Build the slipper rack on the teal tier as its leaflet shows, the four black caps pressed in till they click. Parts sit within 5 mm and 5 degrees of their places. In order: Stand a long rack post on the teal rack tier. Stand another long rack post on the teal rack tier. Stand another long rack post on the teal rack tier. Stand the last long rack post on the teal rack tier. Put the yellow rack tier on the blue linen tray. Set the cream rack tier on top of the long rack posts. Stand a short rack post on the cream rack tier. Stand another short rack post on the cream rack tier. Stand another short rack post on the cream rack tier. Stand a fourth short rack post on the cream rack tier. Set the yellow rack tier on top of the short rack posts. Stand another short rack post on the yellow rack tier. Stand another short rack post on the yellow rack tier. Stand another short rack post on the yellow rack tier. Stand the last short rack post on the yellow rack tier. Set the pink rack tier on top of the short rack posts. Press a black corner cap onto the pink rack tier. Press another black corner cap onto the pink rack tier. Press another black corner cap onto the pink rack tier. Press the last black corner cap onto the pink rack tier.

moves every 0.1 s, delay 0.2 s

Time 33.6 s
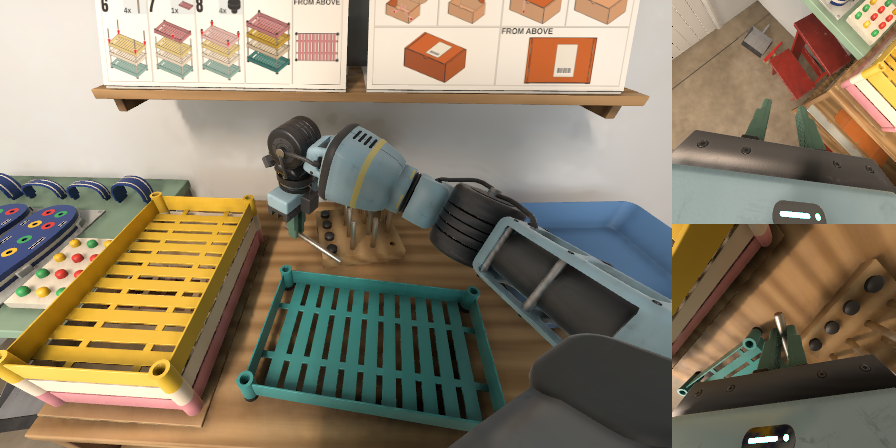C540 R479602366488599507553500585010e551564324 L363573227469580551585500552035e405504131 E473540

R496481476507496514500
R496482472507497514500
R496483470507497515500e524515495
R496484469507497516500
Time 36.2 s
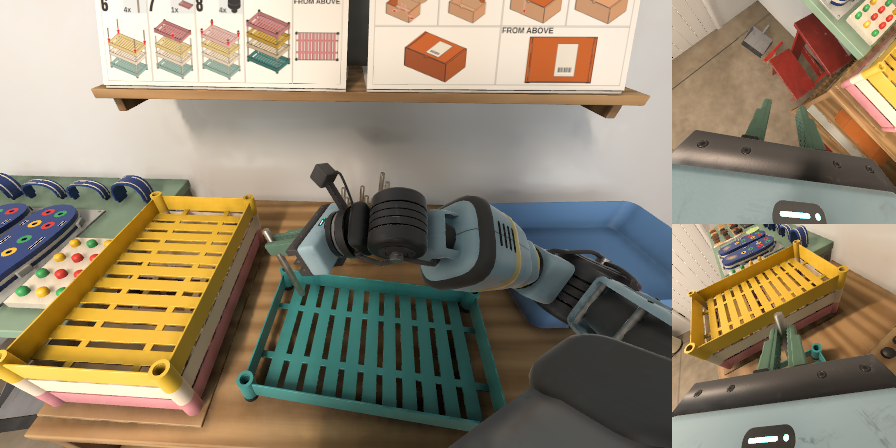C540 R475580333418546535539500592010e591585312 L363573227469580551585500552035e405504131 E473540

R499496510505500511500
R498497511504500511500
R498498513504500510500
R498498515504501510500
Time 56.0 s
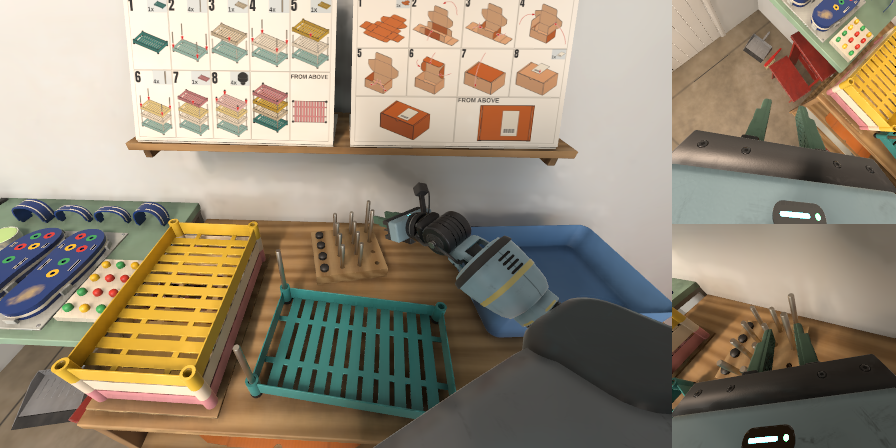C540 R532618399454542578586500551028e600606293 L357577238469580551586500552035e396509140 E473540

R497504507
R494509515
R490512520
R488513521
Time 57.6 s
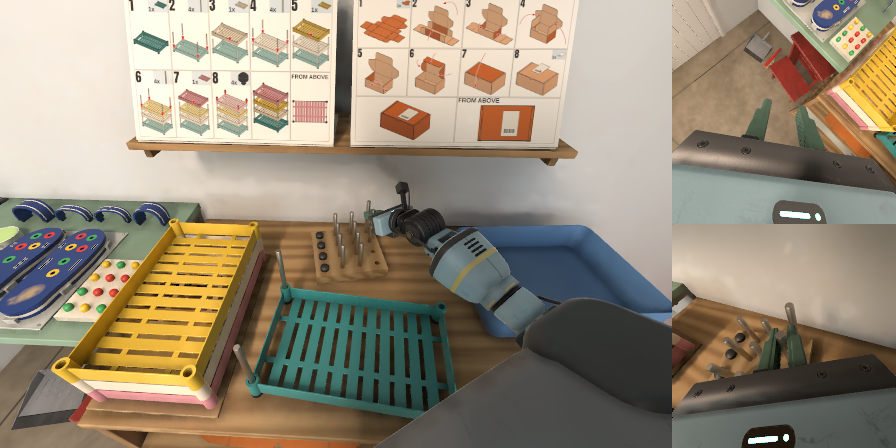C540 R525625412454542578586501551011e588606302 L357577238469580551586500552035e396509140 E473540

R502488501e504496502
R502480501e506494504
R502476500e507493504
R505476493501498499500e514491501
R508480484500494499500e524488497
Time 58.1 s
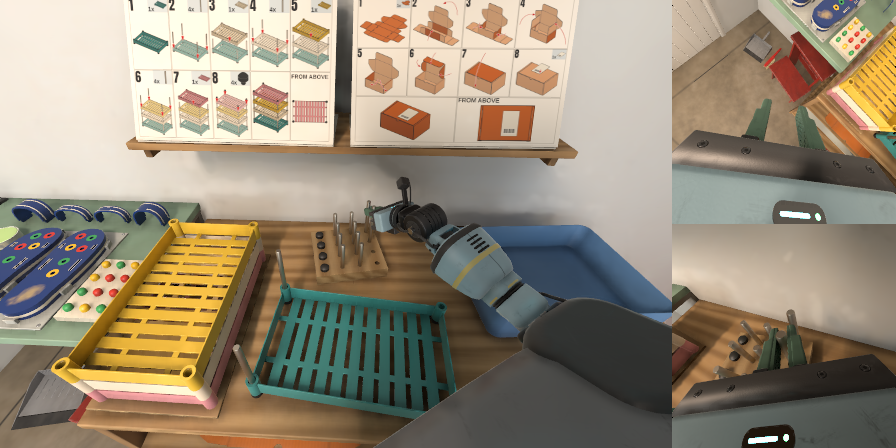C540 R525621412454542578586501551010e590604302 L357577238469580551586500552035e396509140 E473540

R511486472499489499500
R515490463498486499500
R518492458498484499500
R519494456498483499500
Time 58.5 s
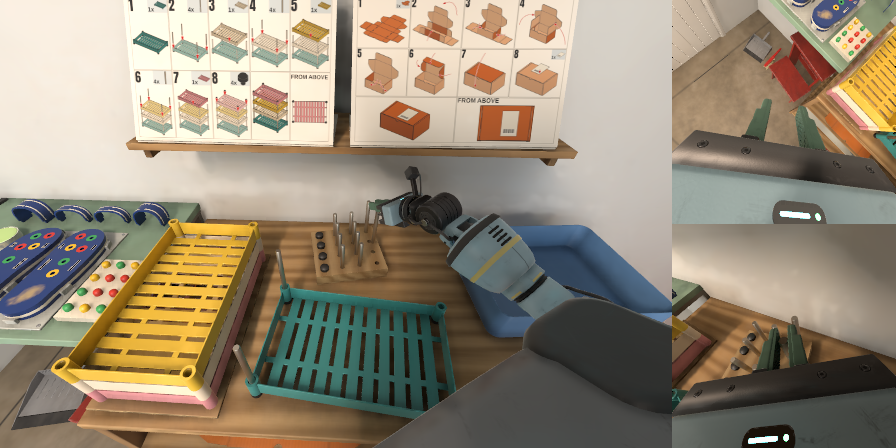C540 R528612405448543574582499557011e600600301 L357577238469580551586500552035e396509140 E473540

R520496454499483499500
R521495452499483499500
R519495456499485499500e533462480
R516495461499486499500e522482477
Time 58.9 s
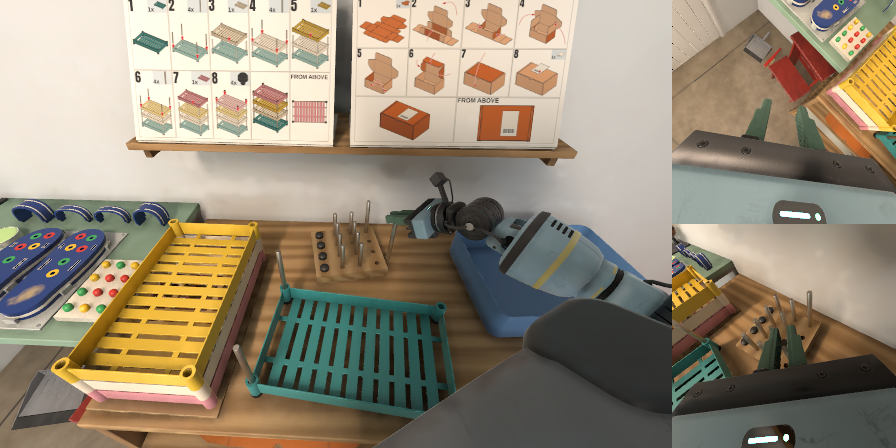C540 R536610387434546559566499575010e621585293 L357577238469580551586500552035e395509140 E473540

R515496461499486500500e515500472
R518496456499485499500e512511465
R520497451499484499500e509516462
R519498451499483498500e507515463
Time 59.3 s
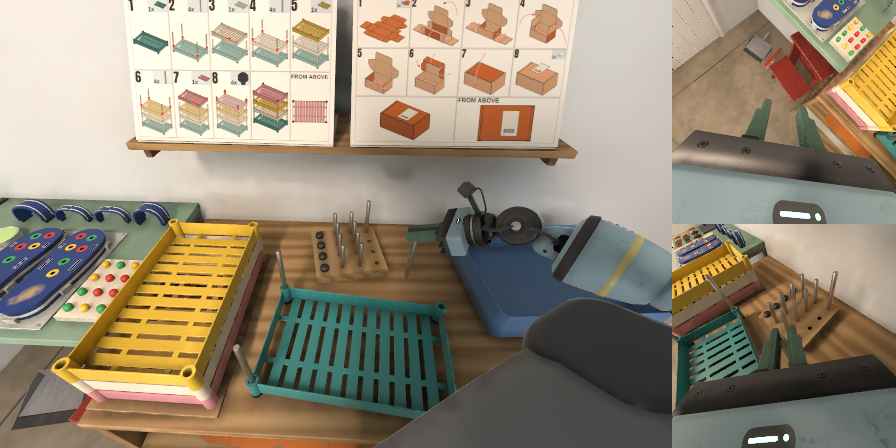C540 R544608368423548543549499587010e632575283 L357577238469580551586500552035e396509140 E473540

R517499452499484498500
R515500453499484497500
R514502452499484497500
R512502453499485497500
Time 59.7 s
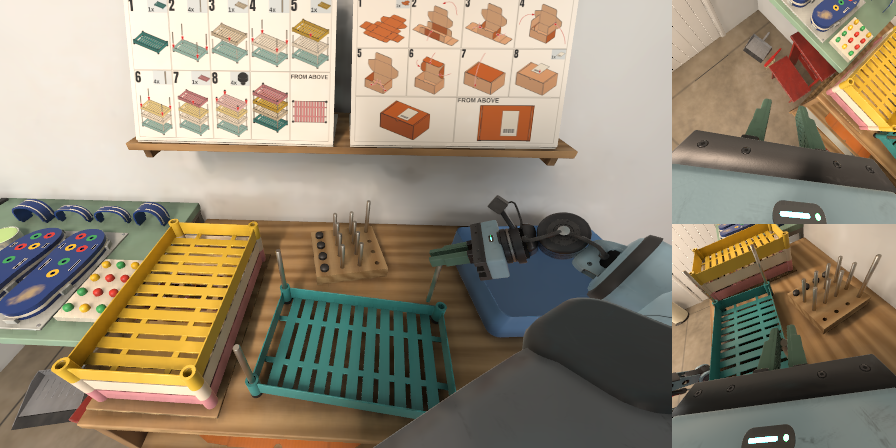C540 R551607348417551524527499596010e635581267 L357577238469580551586500552035e396509140 E473540

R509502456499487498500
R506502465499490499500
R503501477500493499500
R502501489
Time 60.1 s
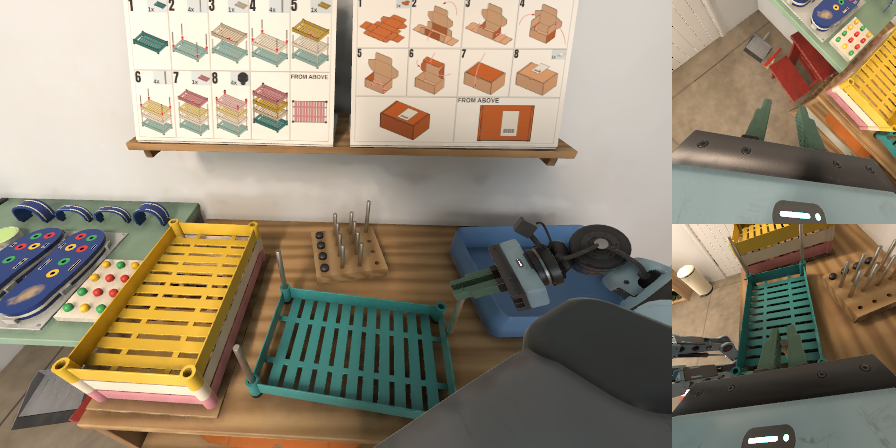C540 R556608328416554505506499600010e636583256 L357577238469580551586500552035e395509140 E473540

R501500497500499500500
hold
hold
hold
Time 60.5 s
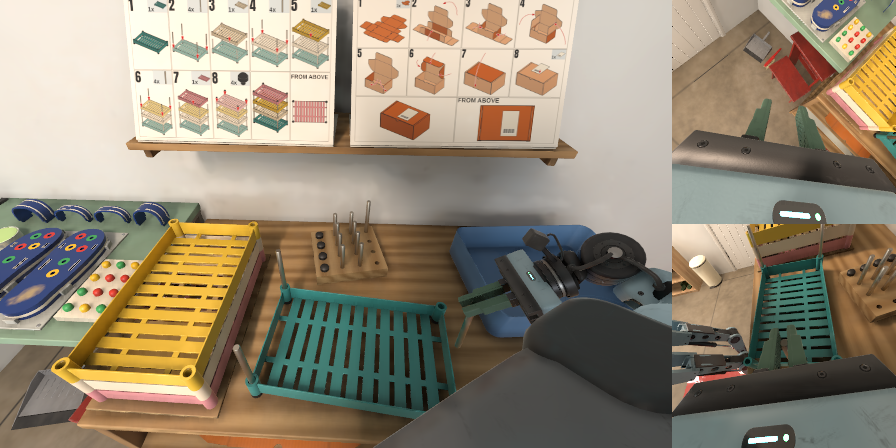C540 R557608322417555500500499600010e636584252 L357577238469580551586500552035e396509140 E473540

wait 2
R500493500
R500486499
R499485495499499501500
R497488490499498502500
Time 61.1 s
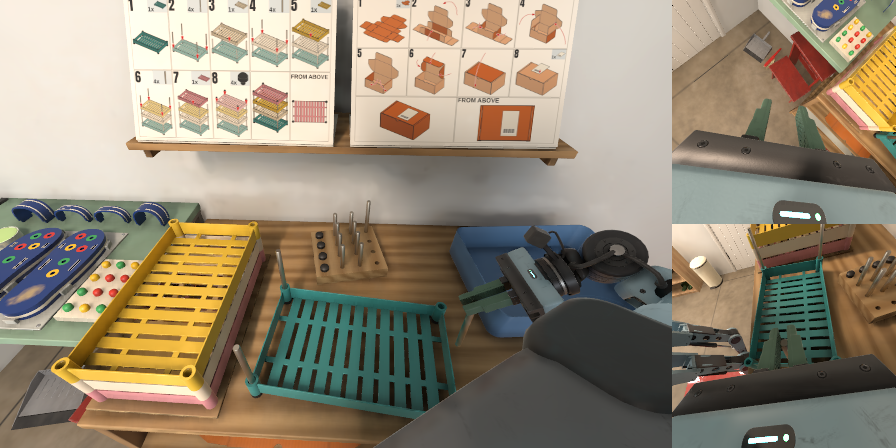C540 R557606322417555500500499600010e636584252 L357577238469580551586500552035e396509140 E473540

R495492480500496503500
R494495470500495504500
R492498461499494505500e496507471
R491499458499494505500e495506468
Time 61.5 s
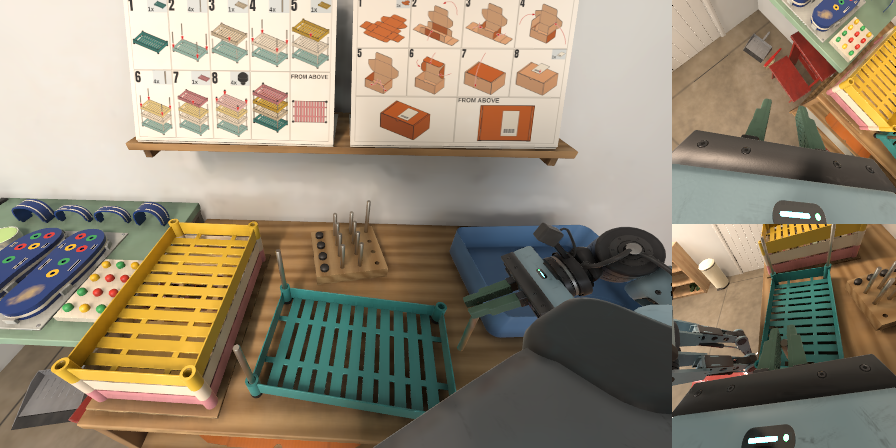C540 R555602315415552496495500600010e636584250 L357577238469580551586500552035e396509140 E473540

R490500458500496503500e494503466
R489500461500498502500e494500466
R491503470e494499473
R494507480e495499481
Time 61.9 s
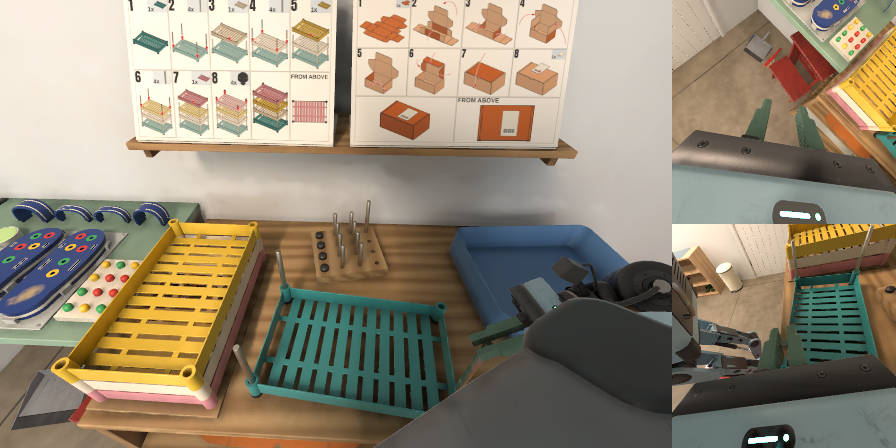C540 R551601298413548490489500599010e633586236 L357577238469580551586500552035e395509140 E473540

R497511490e495502490
R499513497
R500508500
R500503500500500499500
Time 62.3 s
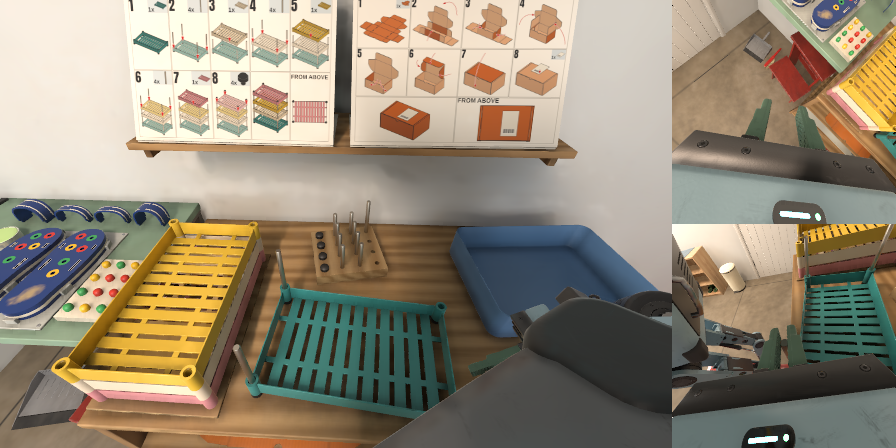C540 R549604290412547490489500599010e631586227 L357577238469580551586500552035e396509140 E473540

hold
hold
hold
R502500500501500500500
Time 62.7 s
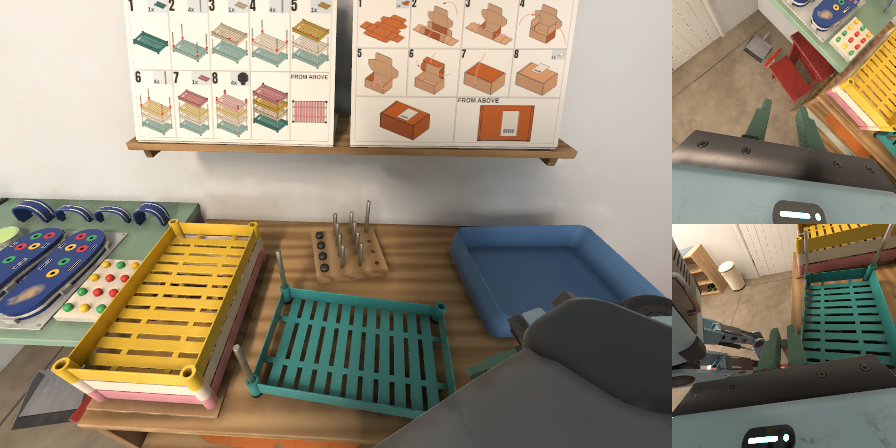C540 R549606290413548490489500599010e631587226 L357577238469580551586500552035e396509140 E473540

R503500499501500499500
R502502499501500499500
R500504500
R500505500
R500505500
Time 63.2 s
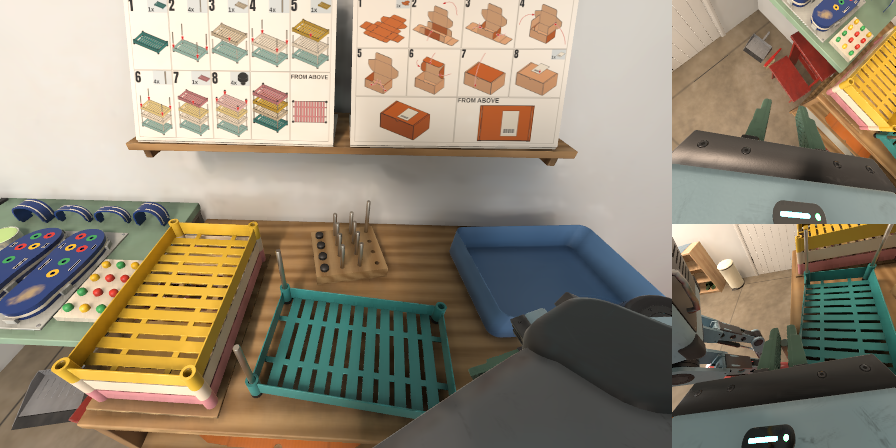C540 R550607290413549490488499599010e630587226 L357577238469580551586500552035e396509140 E473540

R500505500
R500505500
R500505500
R500505500
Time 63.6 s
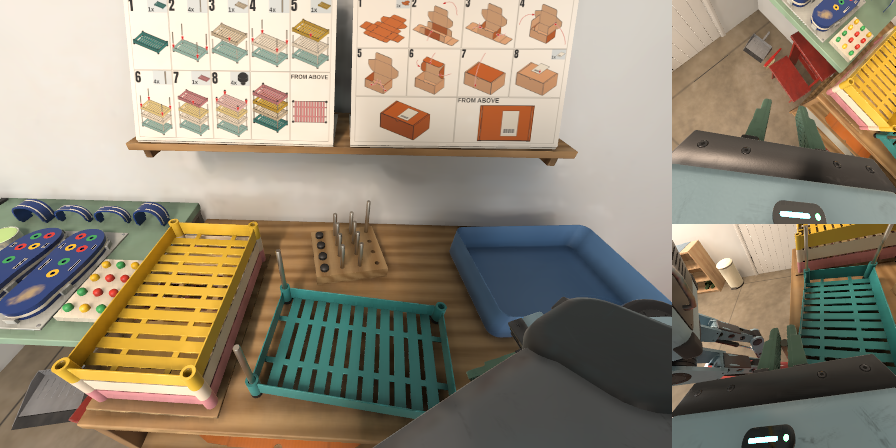C540 R550609290413549491488499599010e630587225 L357577238469580551586500552035e396509140 E473540

R500505500
R500505500
R500505500
R500505500
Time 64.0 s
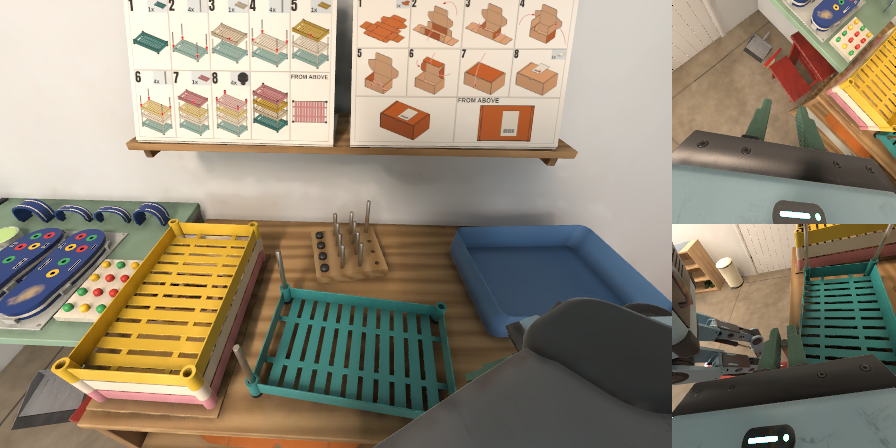C540 R550611290413549491489499599010e630588225 L357577238469580551586500552035e396509140 E473540

hold
R500500500
hold
hold
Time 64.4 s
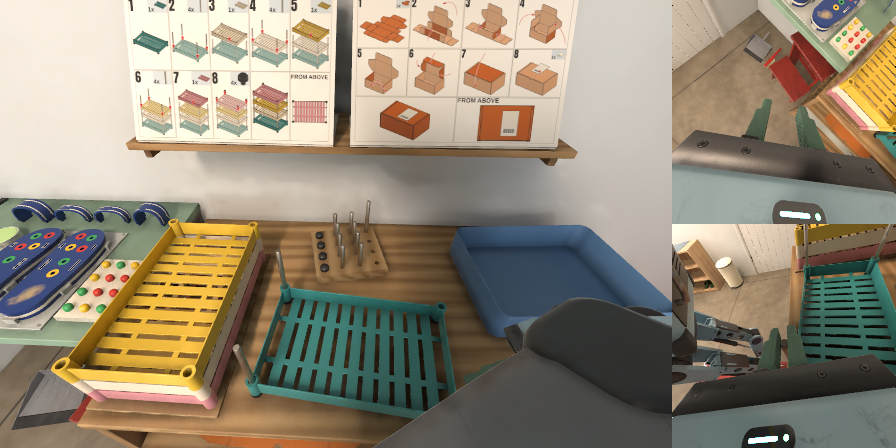C540 R550613290413549491489499599010e629588225 L357577238469580551586500552035e396509140 E473540

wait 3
R500500500500500500518
hold
R502499501
R509495502499500500500
R516490502
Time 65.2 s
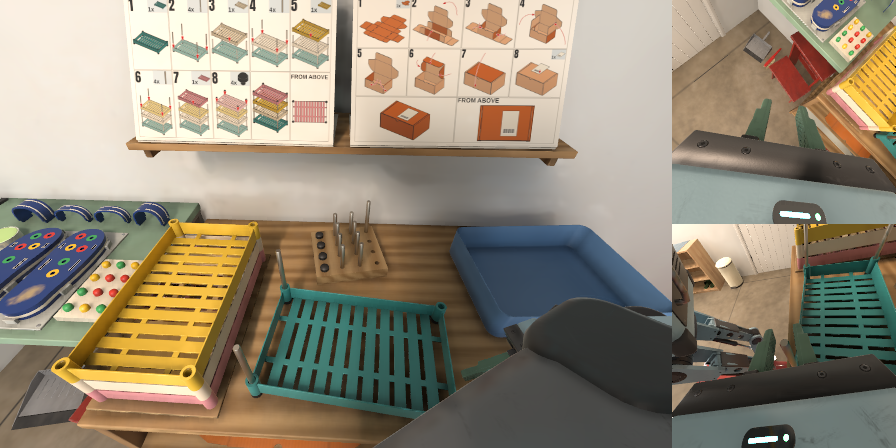C540 R550613290413549491489499599028e629588225 L357577238469580551586500552035e395509140 E473540

R520488503
R520489505
R514492513499501500500
R507496523499503501500
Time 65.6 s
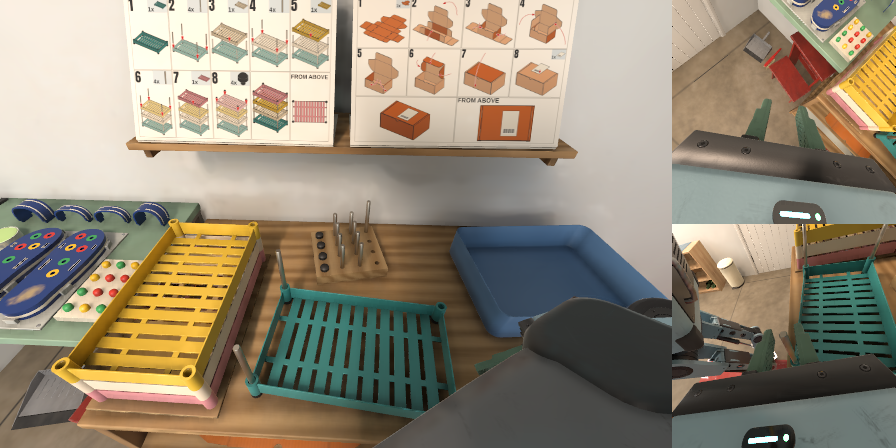C540 R556609291413549490489500599028e630586224 L357577238469580551586500552035e396509140 E473540

R499500536500506501500
R493503546500509501500
R490504552500510501500
R489505554500510501500e503503542
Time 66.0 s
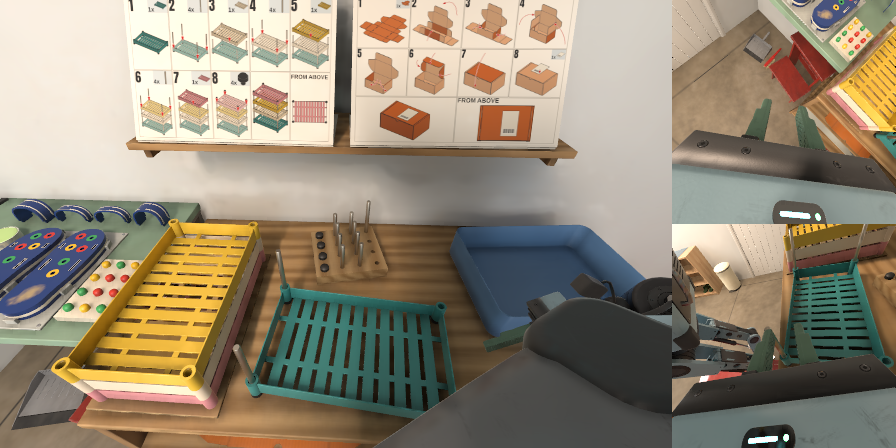C540 R559607301412548494493500600028e632587231 L357577238469580551586500552035e395509140 E473540

R488505555501510500500
R488506555501510500500
R488505554500510501500
R488505555500511501500
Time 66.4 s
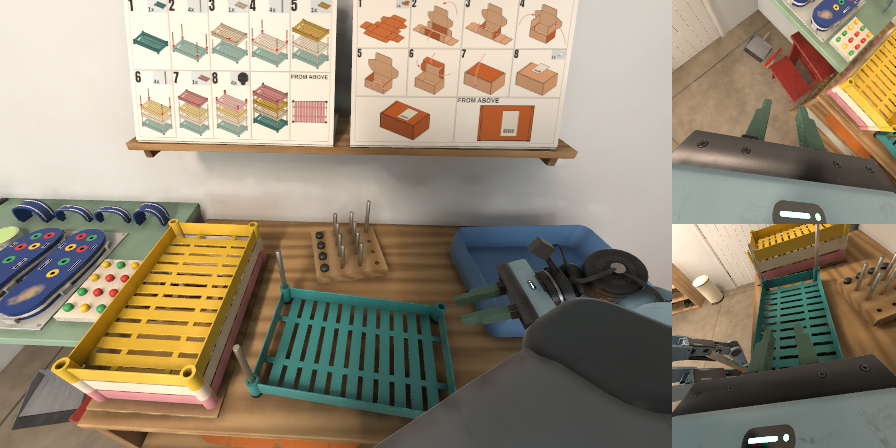C540 R555609323412546506507500600028e633589249 L357577238469580551585500552035e395509140 E473540

R489506555501511500500
R489506554501511500500
R489505554501510501500
R489505555501510501500
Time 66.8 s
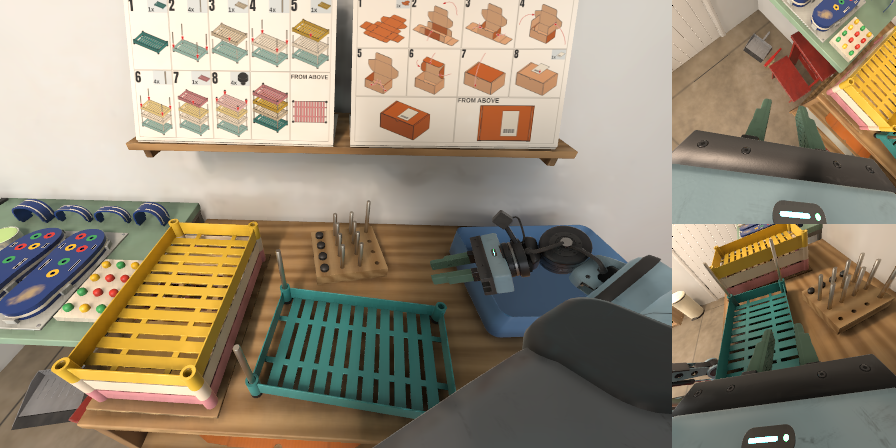C540 R550611347413545519522500598028e631588267 L357577238469580551585500552035e395509140 E473540

R489505555500510500500
R488505555500511500500
R489505554501511501500
R488506554501510501500
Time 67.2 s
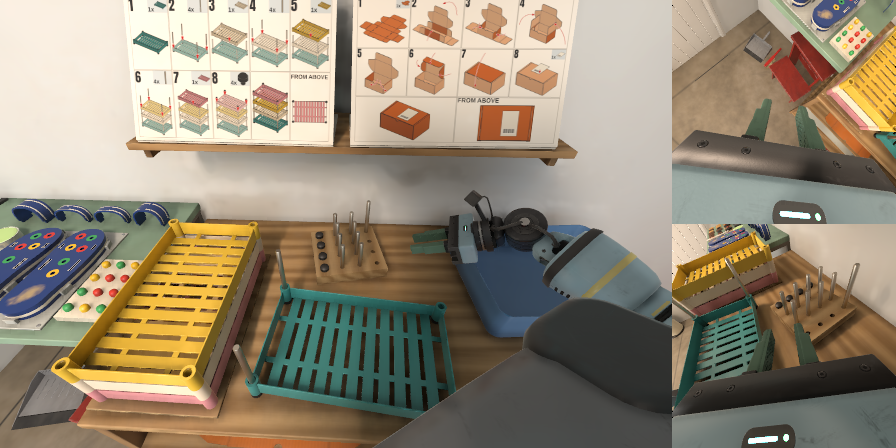C540 R545613370416544532536501593028e625589283 L357577238469580551585500552035e395509140 E473540

R488506555501510500500
R487506554501510500500
R485507550501509500500
R484507546500508500500
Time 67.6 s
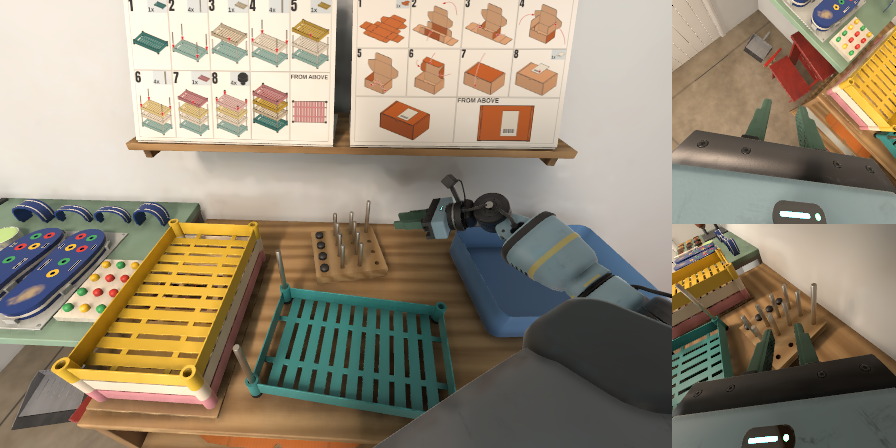C540 R541615391420543543547500588028e611592297 L357577238469580551585500552035e395509140 E473540

R485507533500505500500
R486507520500503500500
R491505509
hold
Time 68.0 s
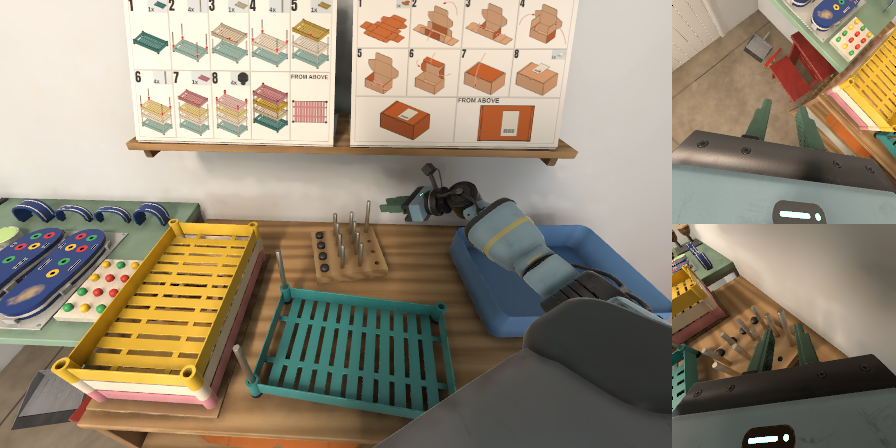C540 R535617413426542552558501581028e595593309 L357577238469580551585500552035e396509140 E473540

hold
hold
R500501500
R499501500
R495502498501500500500
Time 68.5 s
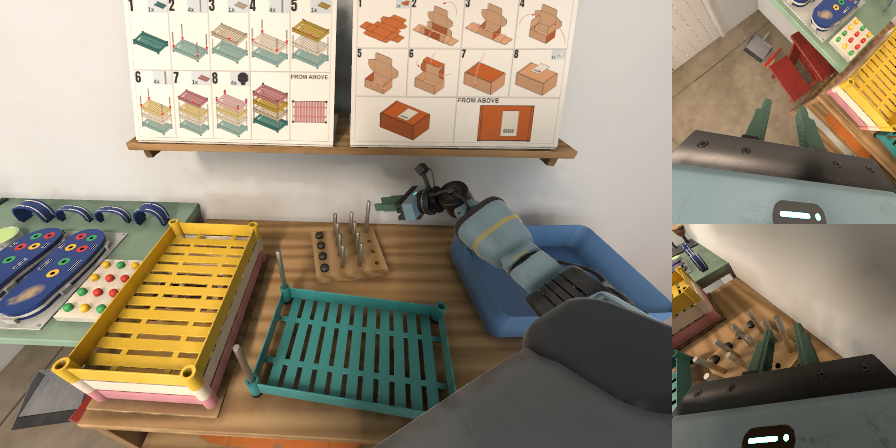C540 R533619415427542553559500581028e592593311 L357577238469580551586500552035e395509140 E473540

R491504497
R488507501
R487507507
R486509510
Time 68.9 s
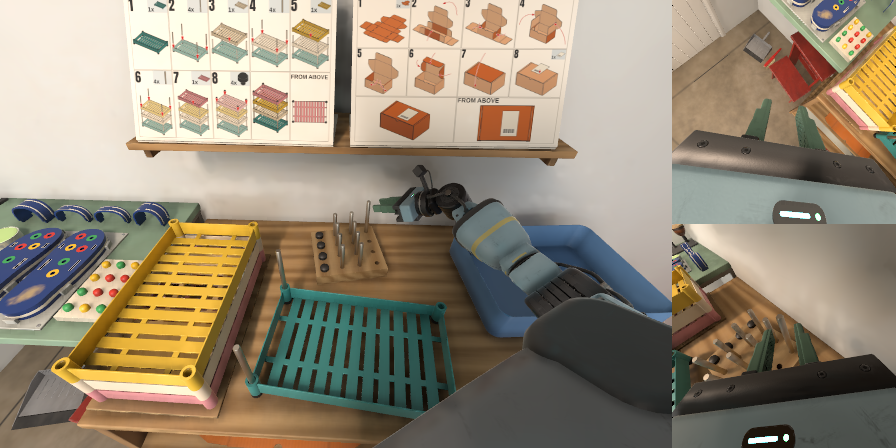C540 R531620415427542554559500581028e592594311 L357577238469580551586500552035e395509140 E473540

R485509511
R487508510
R489506508
R494504504
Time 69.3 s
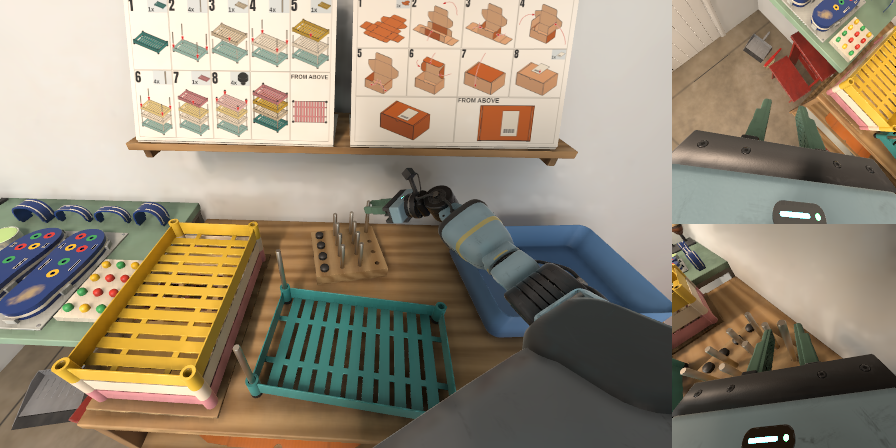C540 R525623418427542554559500581028e583594314 L357577238469580551585500552035e396509140 E473540

R498501502
hold
R500500500500500500472
hold
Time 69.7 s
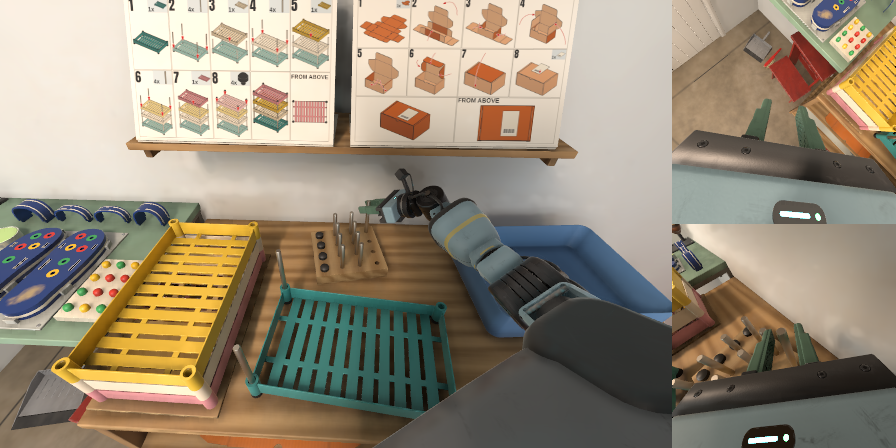C540 R522625421427542554559500581028e579593316 L357577238469580551586500552035e396509140 E473540

hold
hold
hold
hold
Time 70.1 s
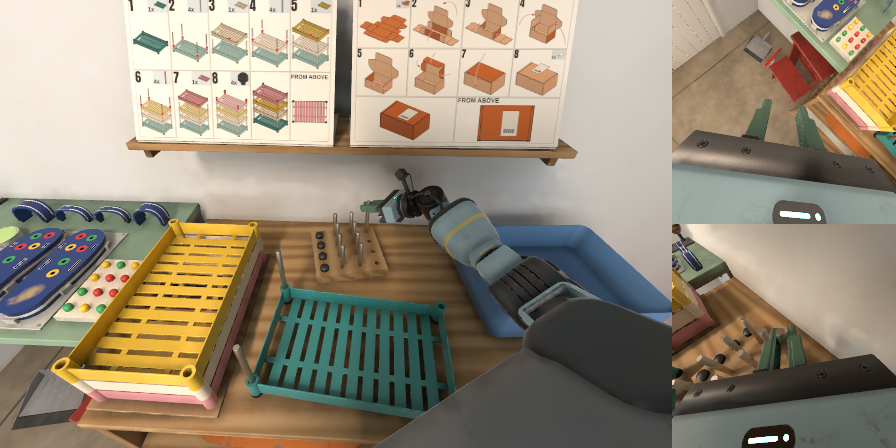C540 R522625421427542554559500581011e579593316 L357577238469580551586500552035e396509140 E473540

R500493500
R500485499
R500477500
R501473499
R505477494500497500500
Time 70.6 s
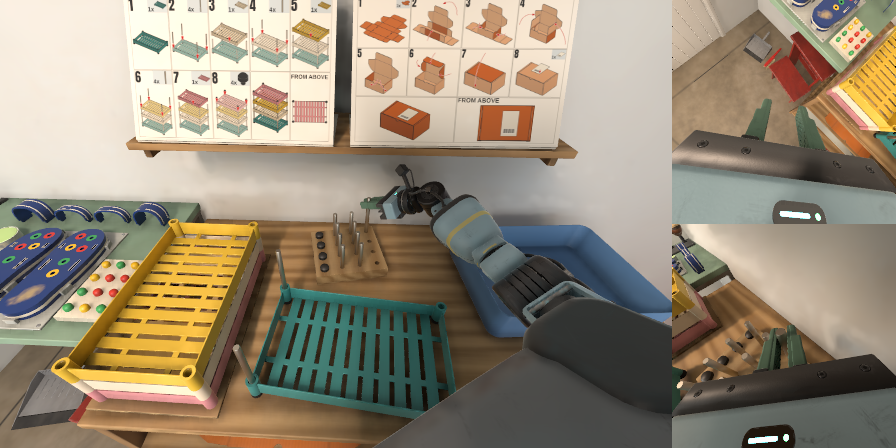C540 R522621420427542554559500581010e580593316 L357577238469580551586500552035e396509140 E473540

R511486487500494500500
R521494477499491500500
R529499469499488500500
R533504465499485499500e527503484
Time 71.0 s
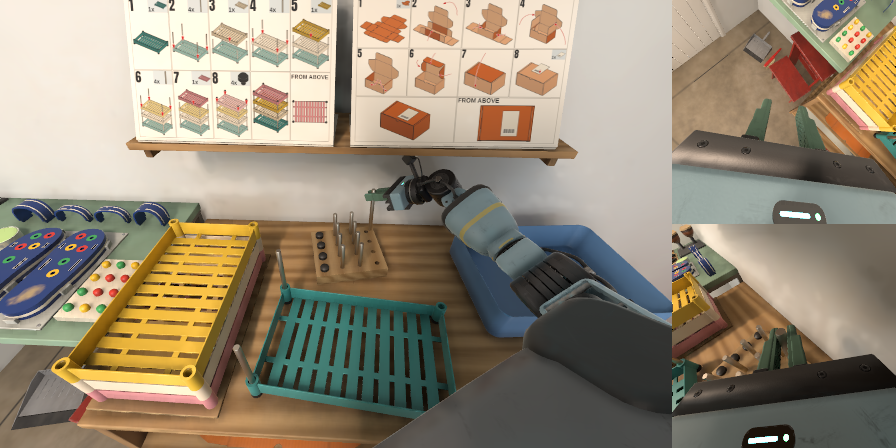C540 R525613417424542549554500584010e587590315 L357577238469580551586500552035e396509140 E473540

R534506463500484499500
R537508462499483499500
R539508461499482498500
R540508461499482497500
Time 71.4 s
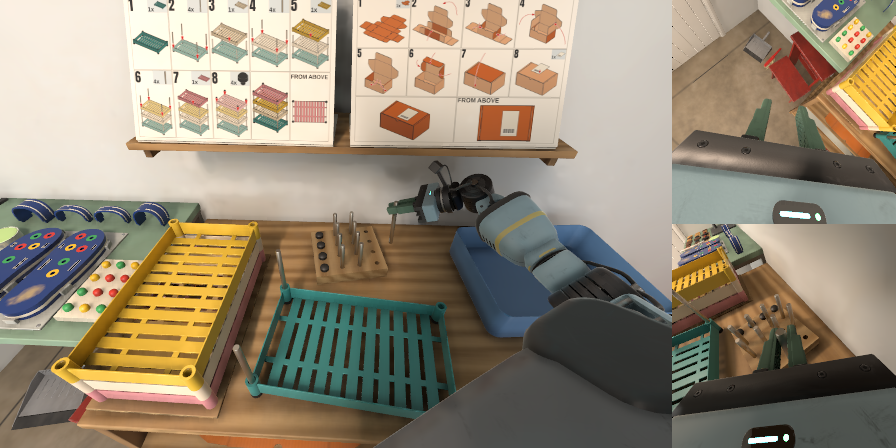C540 R540614401416544532536499593010e599591309 L357577238469580551586500552035e396509140 E473540

R539507460499482497500
R535506459499483497500
R530504460499485498500
R520501467500489499500
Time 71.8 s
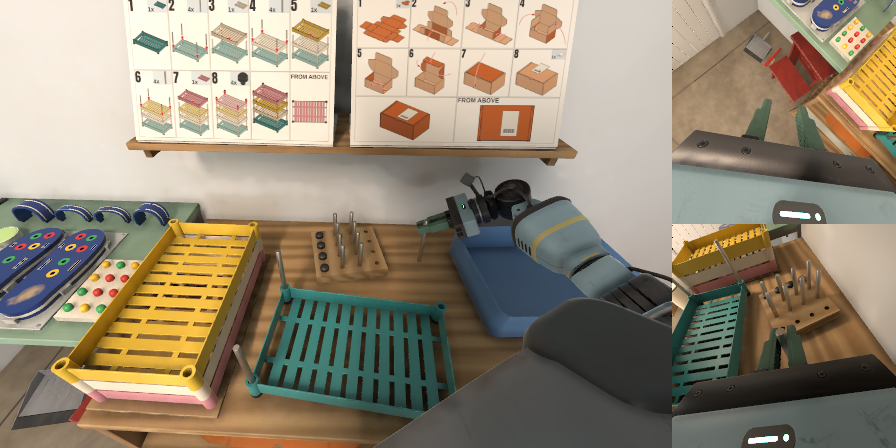C540 R556618384413548509510500599010e609588303 L357577238469580551586500552035e396509140 E473540

R511498476500494500500
R504499487500497500500
hold
hold
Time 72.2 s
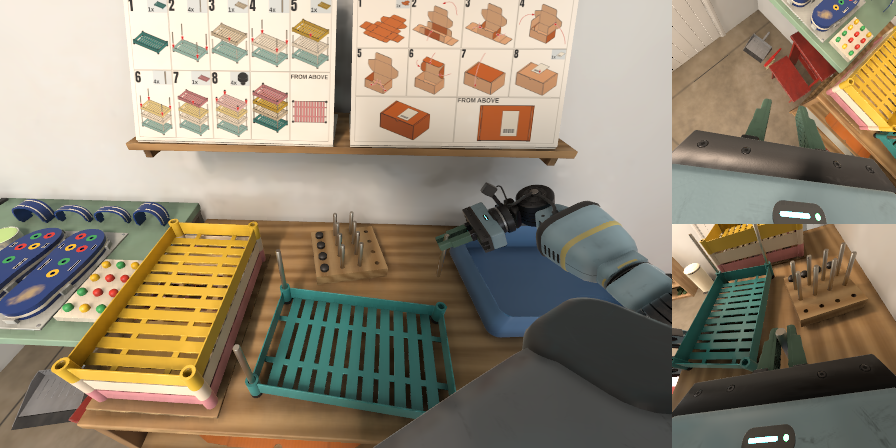C540 R563618372413550498498500600010e618585297 L357577238469580551586500552035e395509140 E473540

hold
hold
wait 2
R501498492499499501500
R501495483499498502500
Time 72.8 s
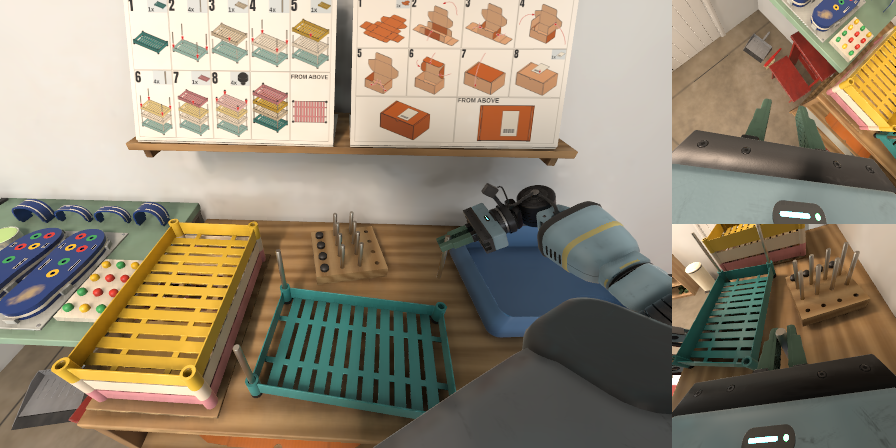C540 R563618371413550497497500600010e618585296 L357577238469580551586500552035e396509140 E473540

R499492476500498503500e515499481
R497490473500499504500e516499478
R495490473499499504500e515498478
R494488475499499504500e513498479
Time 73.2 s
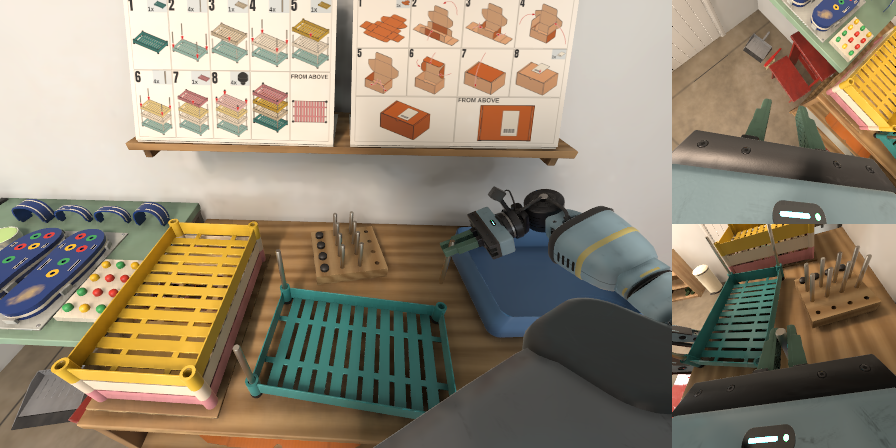C540 R563615364412547495494500600010e622584291 L357577238469580551586500552035e396509140 E473540

R493489477500500503500
R493490478500500502500
R494492479
R494494481
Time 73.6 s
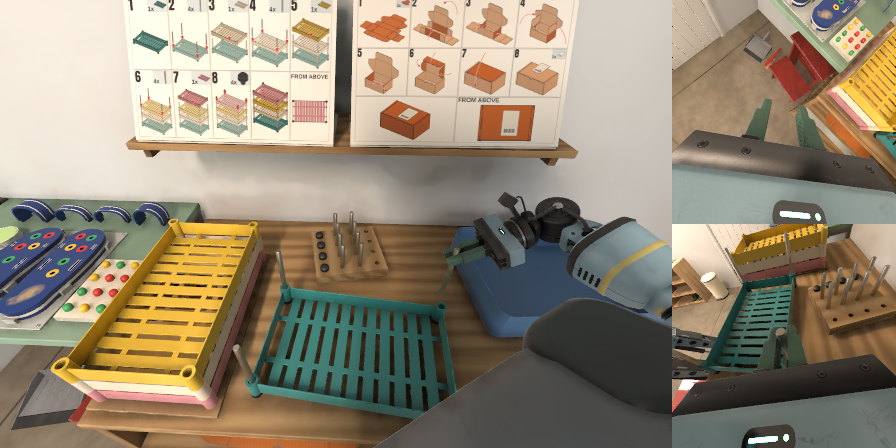C540 R561611354410543495494500600010e628583282 L357577238469580551586500552035e396509140 E473540

R495498485500500501500
R497503490
R499506495
R500507498
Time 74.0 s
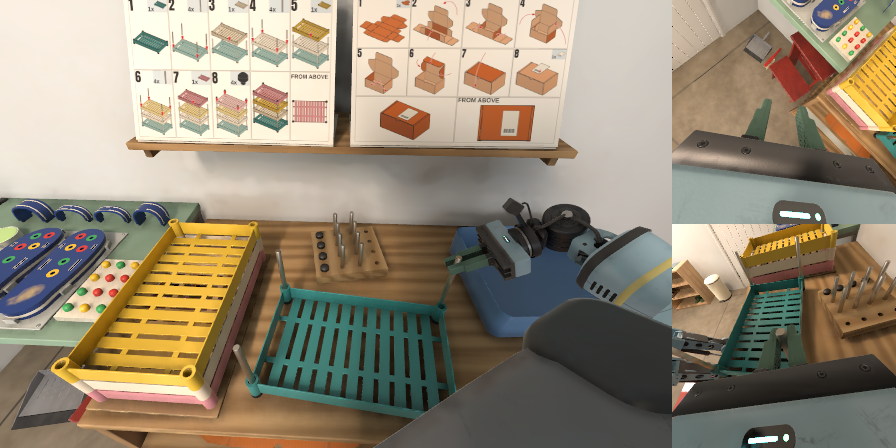C540 R558609346409542495494500600010e631584275 L357577238469580551586500552035e396509140 E473540

R500507500
R500506500
R500508500
R500511500
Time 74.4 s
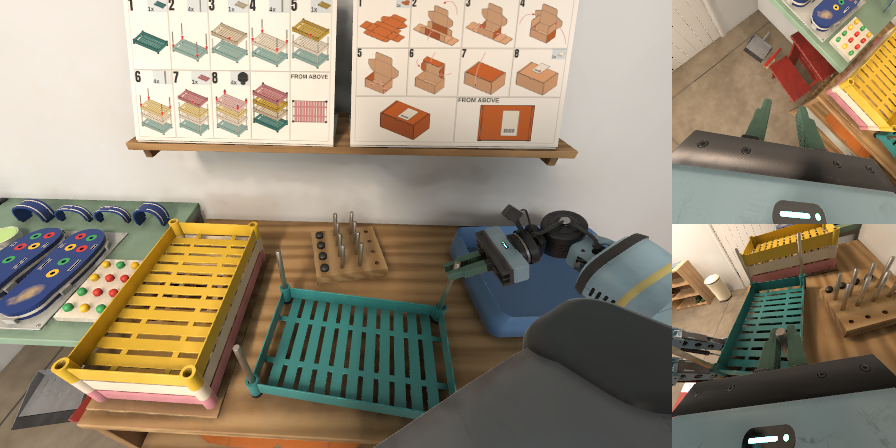C540 R558611345409542494494500600010e631585274 L357577238469580551586500552035e396509140 E473540

R500515500
R500518500
R500520500
R500520499
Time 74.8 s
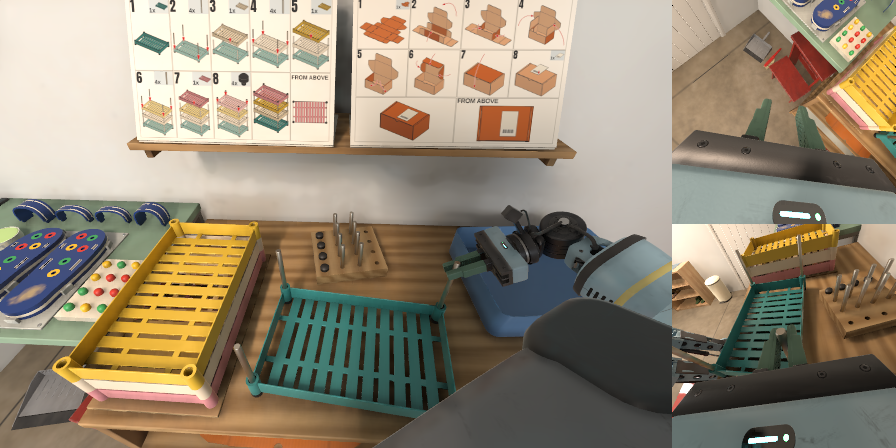C540 R558612346409540495494499600011e630586275 L357577238469580551586500552035e396509141 E473540

hold
hold
hold
R500507500
R500501500499500497500
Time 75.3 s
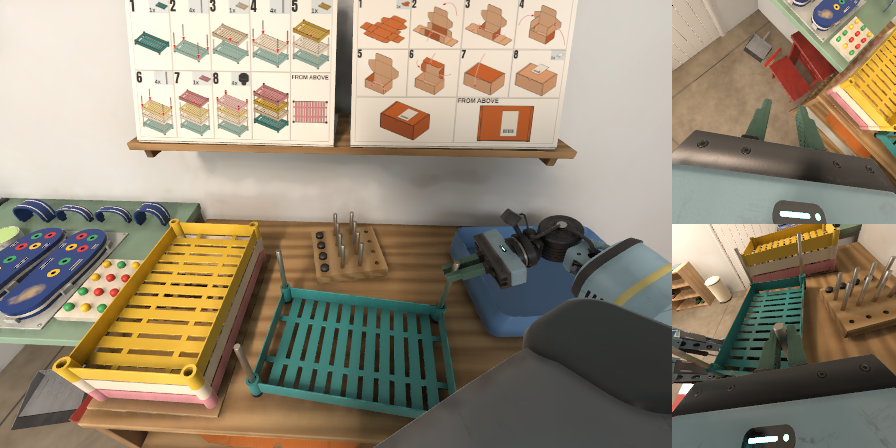C540 R558613345408540495494499600010e630587275 L357577238469580551586500552035e396509141 E473540

R501497502499500496500
R502494506499500495500
R504497513500500496500
R507505521500500497500
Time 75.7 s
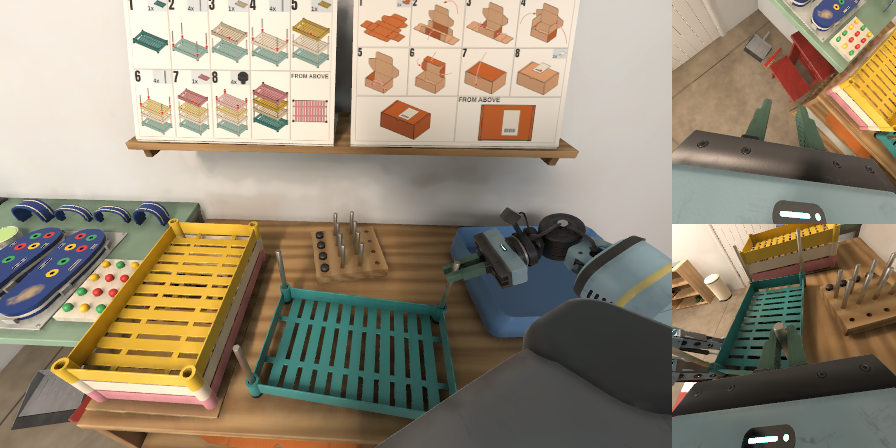C540 R558613345410543494494501600010e630585274 L357577238469580551586500552035e396509140 E473540

R510512531500500497500
R511517538501500497500
R510517539501500496500
R507515536500502496500
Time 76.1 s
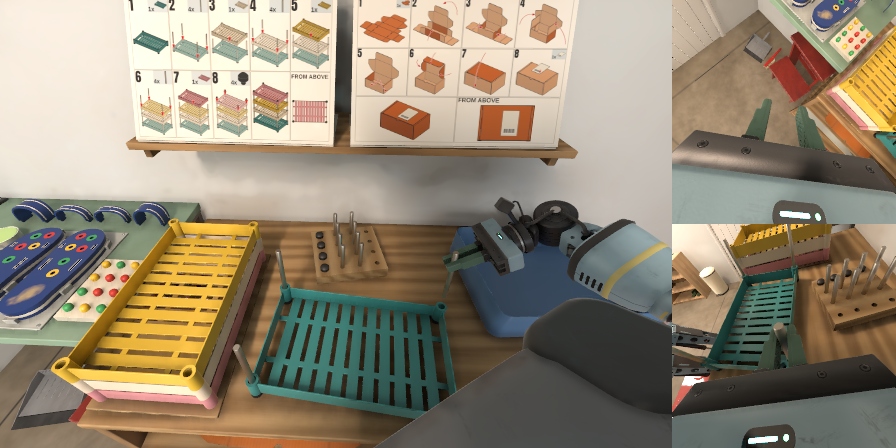C540 R561614354412547494494501600010e628583283 L357577238469580551585500552035e396509140 E473540

R503510529
R500506520501502498500
R499503510501502499500
hold
